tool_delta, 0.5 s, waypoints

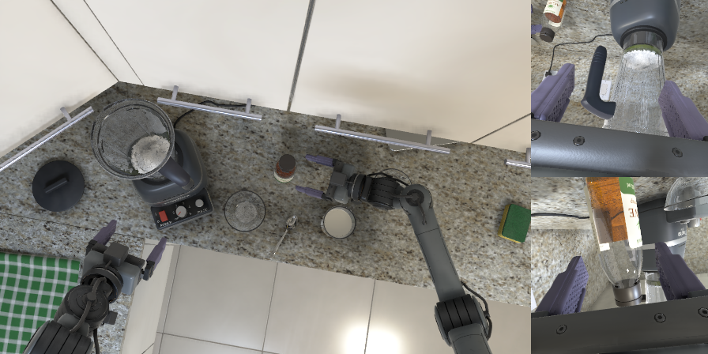R 125 1275 194, -89 34 29, -31 0 -95, 76. L -239 978 21, 21 78 59, -94 0 33, 94. Base. Camera 1386, 1 99 14, 100 -1 0

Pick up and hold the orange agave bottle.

R500499577500500500500 L500500500 B500500500
